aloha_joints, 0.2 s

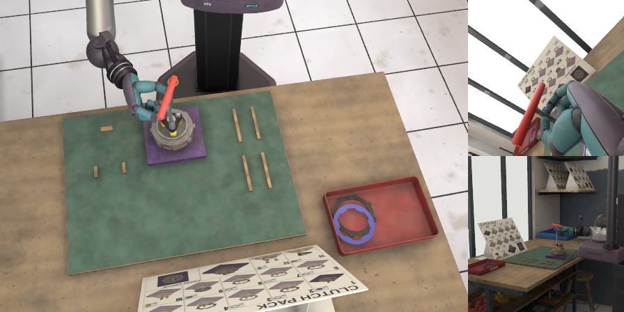R joints 100 106 83 108 -16 31 -1, 505 -101 1028, 22 98 1, 98 -22 -3, 0, tips 18 35 106, 19 54 108, 6 45 62, -10 43 56, -22 42 51. Torso joints 707. Base. Camera 1056 -9 1949, -42 4 -90, 0 100 4
[1.743, 1.853, 1.447, 1.876, -0.271, 0.549, -0.013, 0.00, 0.018, 0.035, 0.106, 0.019, 0.054, 0.108, 0.006, 0.045, 0.062, -0.010, 0.043, 0.056, -0.022, 0.042, 0.051, 0.707, 0.000, 0.000, 0.000]

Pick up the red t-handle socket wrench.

[1.751, 1.860, 1.440, 1.887, -0.275, 0.528, -0.017, 0.00, 0.018, 0.039, 0.104, 0.020, 0.049, 0.105, 0.006, 0.044, 0.063, -0.010, 0.043, 0.056, -0.021, 0.041, 0.051, 0.707, 0.000, 0.000, 0.000]
